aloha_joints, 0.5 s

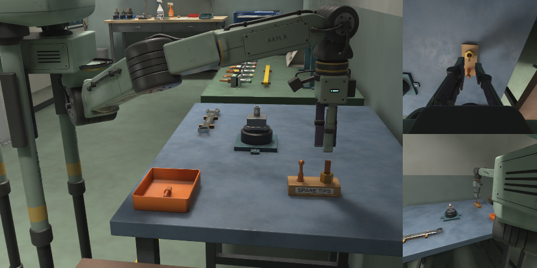R joints 57 112 -88 70 110 -99 17, 788 -203 981, 1 1 -100, -5 -100 -1, 22. Torso joints 604. Base. Camera 564 -1074 1292, -5 95 -32, 100 4 -2
[1.000, 1.951, -1.532, 1.215, 1.927, -1.725, 0.304, 0.18, 0.604, 0.000, 0.000, 0.000]

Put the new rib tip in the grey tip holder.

[0.978, 1.929, -1.555, 1.203, 1.905, -1.710, 0.344, 0.18, 0.604, 0.000, 0.000, 0.000]
